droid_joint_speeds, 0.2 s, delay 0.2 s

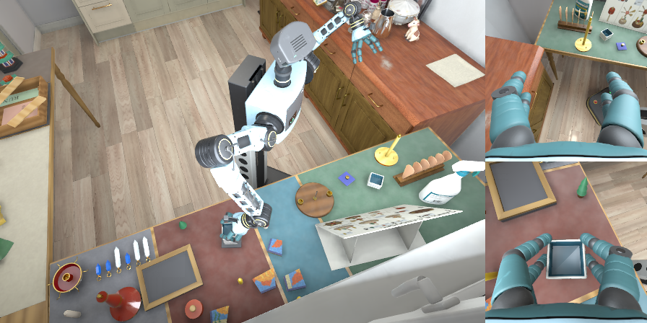R joints 19 133 -72 132 86 -71 -109, 59 -542 121, -60 -27 -75, -47 88 6, 40, tips 19 -28 131, 19 28 131, -19 34 132, -19 -34 132. L joints -38 50 88 120 -71 102 -118, 299 465 329, 62 -36 -70, -50 -87 0, 112, tips 19 66 131, 19 -66 131, -19 -66 131, -19 66 131. Torso joints 737. Base. Camera 367 -823 1233, -30 45 -84, 88 47 -7

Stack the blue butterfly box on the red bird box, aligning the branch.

[-0.13, -0.16, 0.07, 0.04, -0.21, -0.12, 0.38, 0.64, 0.000, 0.000, 0.000, 0.000, 0.000, 0.000, 0.000, 0.000, 0.000, 0.000, 0.000, 0.000, 0.00, 0.00, 0.00, 0.00, 0.00, 0.00, 0.00, 0.00, 0.000, 0.000, 0.000, 0.000, 0.000, 0.000, 0.000, 0.000, 0.000, 0.000, 0.000, 0.000, 0.000, 0.000, 0.000, 0.00]
